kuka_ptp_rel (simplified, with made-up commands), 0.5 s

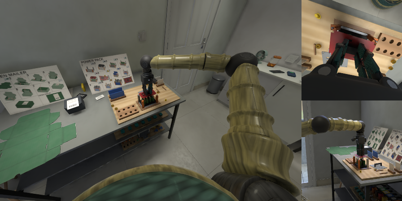R joints 107 44 73 103 101 83 -135, 746 -177 139, 0 0 -100, -21 98 0, 29. Torso joints 564. Camera 130 -24 619, 71 -21 -67, -28 -96 0

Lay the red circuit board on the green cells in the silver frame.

PTP_REL {A1 -0.91, A2 0.17, A3 -0.31, A4 0.02, A5 -0.23, A6 -1.08, A7 -0.69}
GRIP(0.0)
